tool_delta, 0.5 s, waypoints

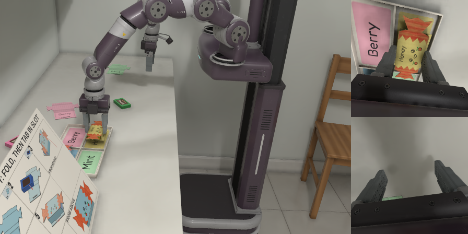R -80 629 1735, -1 100 0, -4 0 -100, 94. L -232 666 1162, 1 100 0, 100 -1 -2, 50. Base. Camera 712, 3 46 89, 100 -7 0

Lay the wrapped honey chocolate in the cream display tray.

R500500500500500500500 L499498516501499500515 B500500500
